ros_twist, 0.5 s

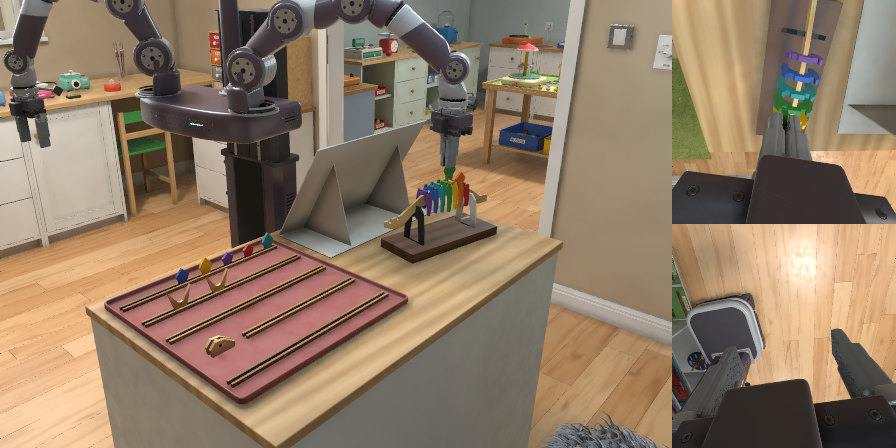R 321 -432 199, 0 0 -100, 0 -100 0, 94. L -126 654 219, 1 0 -100, -32 -95 0, 5. Base. Camera 1178 1270 650, -74 -54 -39, -59 81 0

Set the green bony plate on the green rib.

right_twist: {linear: {x: 0.000, y: 0.000, z: 0.000}, angular: {x: 0.00, y: 0.00, z: 0.00}}
right_gripper: {position: 0.094}
left_twist: {linear: {x: -0.001, y: -0.004, z: -0.015}, angular: {x: 0.00, y: 0.00, z: 0.00}}
left_gripper: {position: 0.000}
cmd_vel: {linear: {x: 0.000, y: 0.000}, angular: {z: 0.000}}
